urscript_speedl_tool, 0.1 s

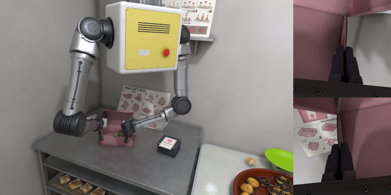R -62 580 1092, 8 31 95, -100 -1 9, 3. L -263 579 1105, 3 32 95, -100 1 3, 3. Base. Camera 722, 2 34 94, 100 -5 0

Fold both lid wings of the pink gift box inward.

speedl(in_tool([0.048, 0.000, -0.026, 0.00, -0.53, 0.01]), a=5) # right
rq_move(255) # right
speedl(in_tool([0.048, 0.004, -0.028, 0.00, -0.53, 0.02]), a=5) # left
rq_move(255) # left
set_base([0.000, 0.000, 0.00])
